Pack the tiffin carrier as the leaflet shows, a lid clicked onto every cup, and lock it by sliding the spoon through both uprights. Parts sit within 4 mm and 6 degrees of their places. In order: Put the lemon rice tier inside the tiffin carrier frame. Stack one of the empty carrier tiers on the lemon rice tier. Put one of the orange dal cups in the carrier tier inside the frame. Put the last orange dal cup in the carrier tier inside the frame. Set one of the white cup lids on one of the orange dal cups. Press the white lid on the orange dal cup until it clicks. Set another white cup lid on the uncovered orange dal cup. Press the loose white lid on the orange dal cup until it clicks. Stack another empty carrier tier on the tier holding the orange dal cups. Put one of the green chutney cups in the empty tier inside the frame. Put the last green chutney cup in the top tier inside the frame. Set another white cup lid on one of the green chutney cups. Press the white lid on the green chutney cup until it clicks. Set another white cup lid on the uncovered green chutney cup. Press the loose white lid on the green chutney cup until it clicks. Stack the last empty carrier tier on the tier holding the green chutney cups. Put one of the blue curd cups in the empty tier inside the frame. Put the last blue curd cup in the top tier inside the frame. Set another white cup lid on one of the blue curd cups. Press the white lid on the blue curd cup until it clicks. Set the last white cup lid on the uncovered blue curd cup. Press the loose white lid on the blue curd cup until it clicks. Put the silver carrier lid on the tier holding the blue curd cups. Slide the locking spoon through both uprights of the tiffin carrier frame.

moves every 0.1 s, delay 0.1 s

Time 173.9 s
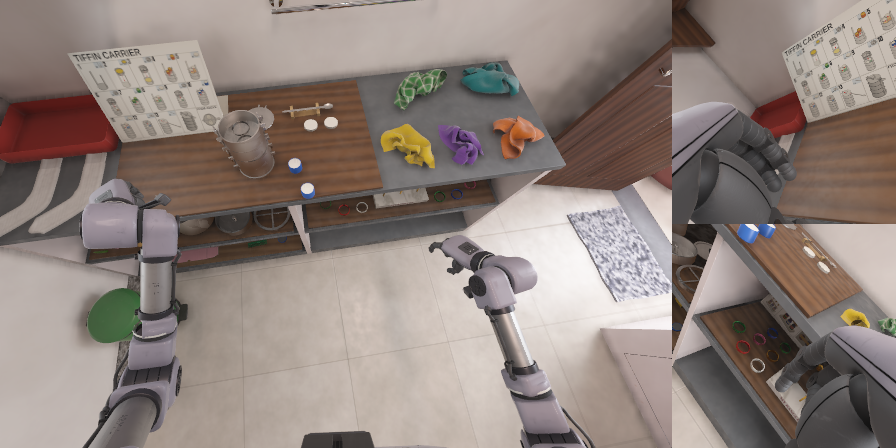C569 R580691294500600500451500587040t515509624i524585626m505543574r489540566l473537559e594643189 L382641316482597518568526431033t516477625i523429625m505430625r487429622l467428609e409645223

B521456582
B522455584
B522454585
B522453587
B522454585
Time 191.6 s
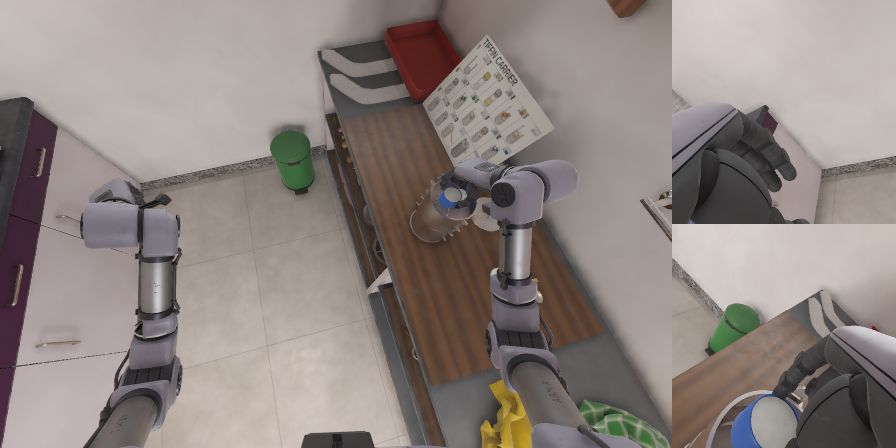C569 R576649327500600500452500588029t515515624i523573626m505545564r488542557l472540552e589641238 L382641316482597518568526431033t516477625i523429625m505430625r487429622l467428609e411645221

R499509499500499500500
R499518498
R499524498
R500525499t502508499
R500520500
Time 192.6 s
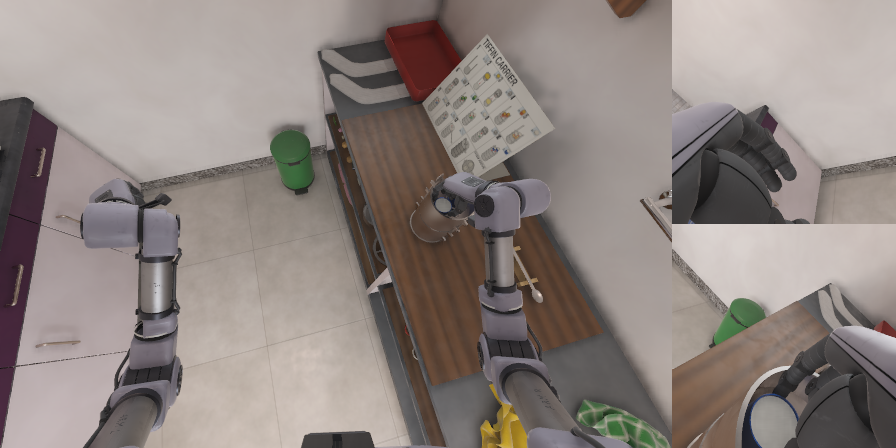C569 R576664327500600500451500587029t515515624i523573626m505545564r488542557l472540552e585645232 L382641316482597518568526431033t516477625i523429625m505430625r487429622l467428609e411645221

hold
Rt501506500i499494499
Rt500502500i500498500
Rt500499500i500501500
hold
Rt500499500i500501500
Rt500499500i500501500
Rt500497500i500503500
Rt500495500i501508500m500499503r500499503l500499502
Rt500497500i501509499m500499506r500499505l500499504
Rt500499500i501508499m500500506r500499506l500498505
Rt500501500i501506499m500500506r500499505l500499504
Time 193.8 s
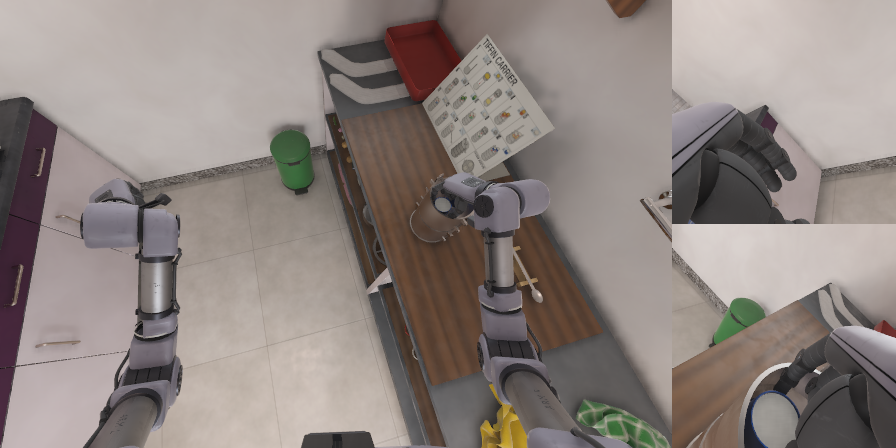C569 R576664327500600500451500587037t515509624i523580626m505544567r488541560l473539554e585645232 L382641316482597518568526431033t516477625i523429625m505430625r487429622l467428609e411645221

Rt500502500m500500504r500499504l500499503
R499497500m500500503l500500502
R498486501m500500502
R499474502
R505466504i500502500
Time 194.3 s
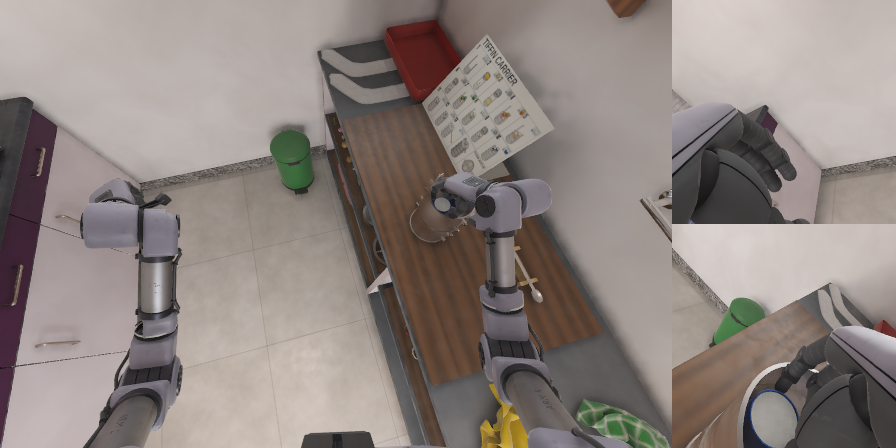C569 R576662327500600500451500587037t515511624i524583625m505544574r489540566l473538559e586644232 L382641316482597518568526431033t516477625i523429625m505430625r487429622l467428609e411645221

R514465507i500497501
R528477514
R540491521i500497500
R546497525i500498500
R546499523
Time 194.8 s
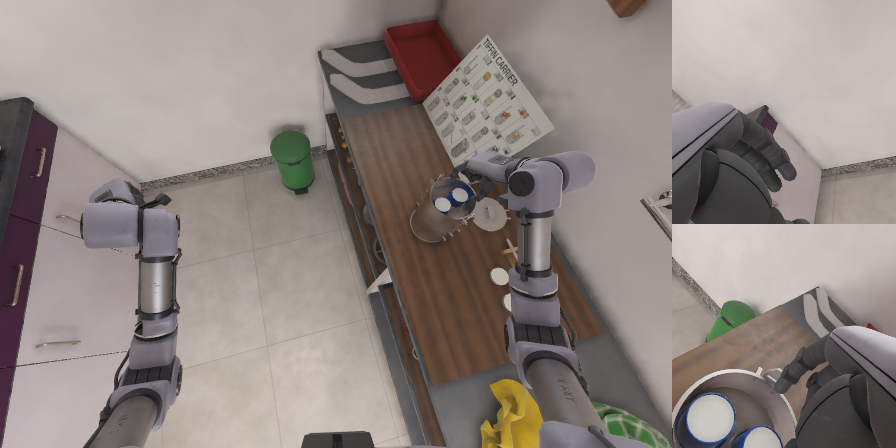C569 R587649333500600499451500587037t515511624i524582626m505544574r489540566l473538559e598635240 L382641316482597518568526431033t516477625i523429625m505430625r487429622l467428609e411645221

R545505514501500500500
R544513502
R534522483
R524529468
R518533461
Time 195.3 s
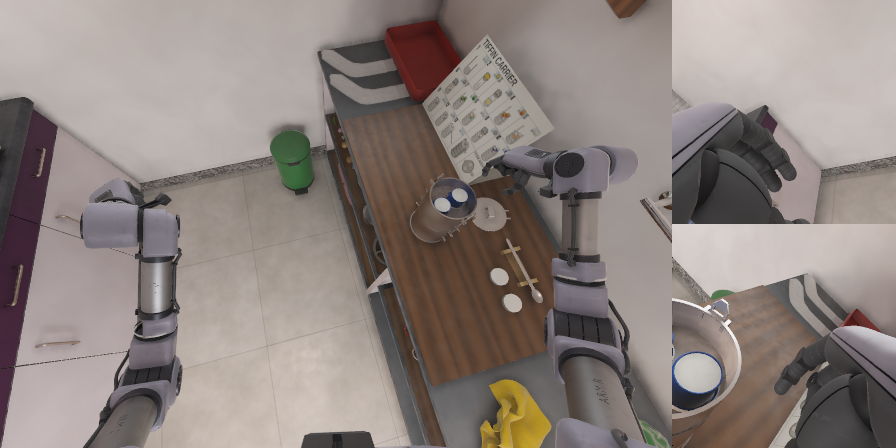C569 R611654337499600500451500587036t515511624i524581626m505544574r489540566l473538559e610626240 L383641316482597518568526431033t516477625i523429625m505430625r487429622l467428609e410645221

R517533461
R516530463501500501500
R517531461
R518532460
R517531462
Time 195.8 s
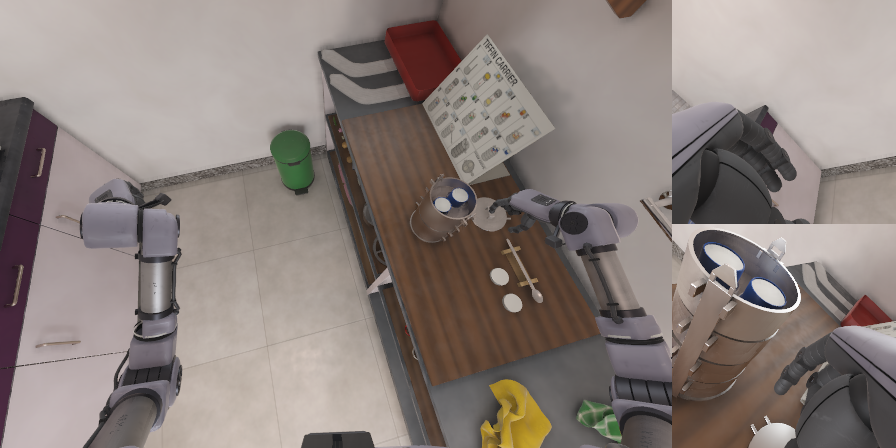C569 R620671315499600501451499587036t515511624i524581626m505544574r489540566l473538559e626618214 L382641316482597518568526431033t516477625i523429625m505430625r487429622l467428609e410645221

R516531462
R517531462
R517531462
R517530463
R513524471
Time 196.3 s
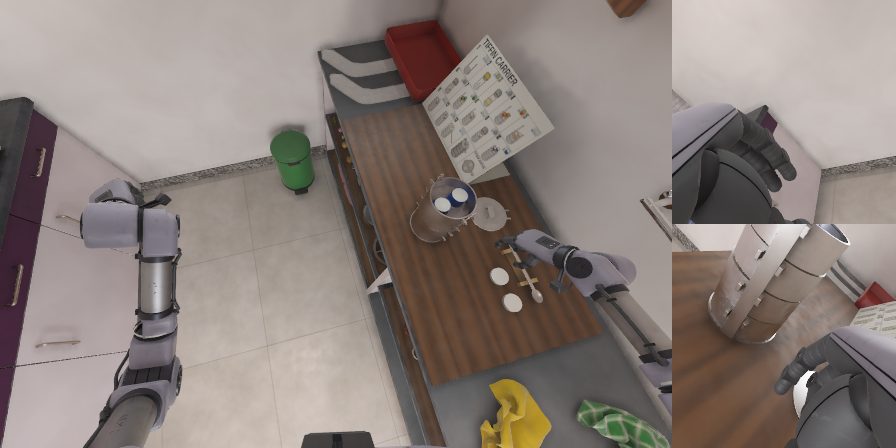C569 R630689294499600501451499587036t515511624i524581626m505544574r489540566l473538559e634605201 L382641316482597518568526431033t516477625i523429625m505430625r487429622l467428609e410645221

R509517479
R504508490
R502502497500500500500
R500500500
hold
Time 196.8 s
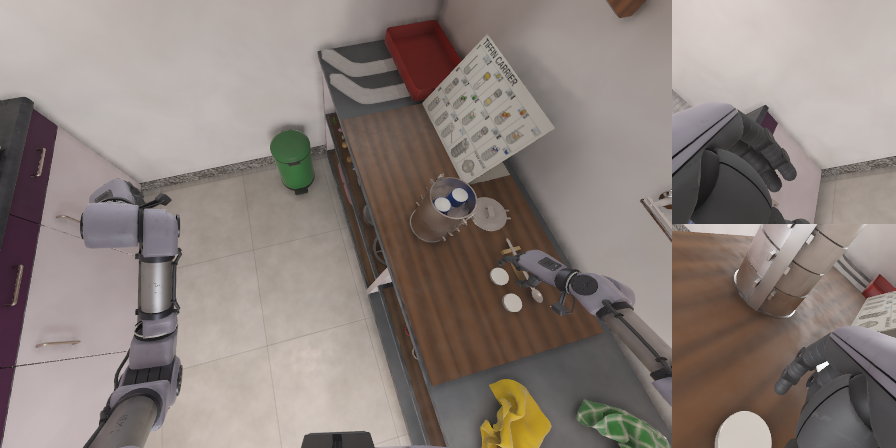C569 R634696285499600501451498587036t515511624i524581626m505544574r489540566l473538559e635603198 L382641316482597518568526431033t516477625i523429625m505430625r487429622l467428609e411645221

R500501500t500498500i500502500
R500509500t500494500i501506500
R500517500
R499520499
R500520500
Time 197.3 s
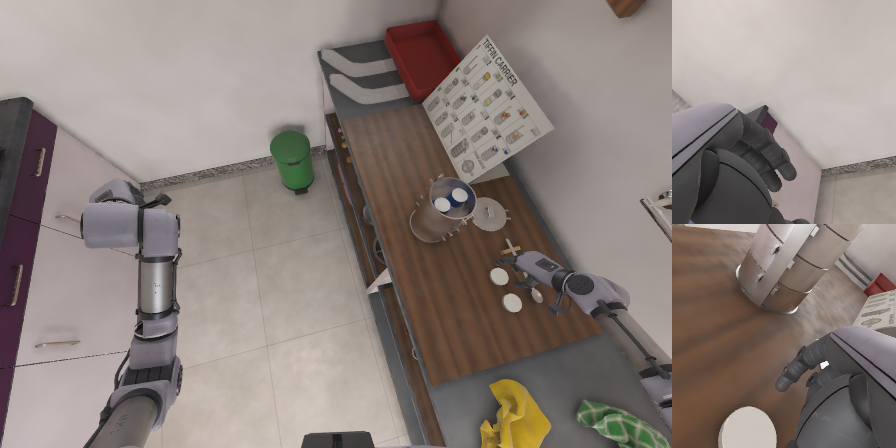C569 R634700285499600501451498587042t515507624i524586626m505544574r489540566l473538559e632608198 L382641316482597518568526431033t516477625i523429625m505430625r487429622l467428609e411645221

R500517500
R499515500
R500509500
hold
hold
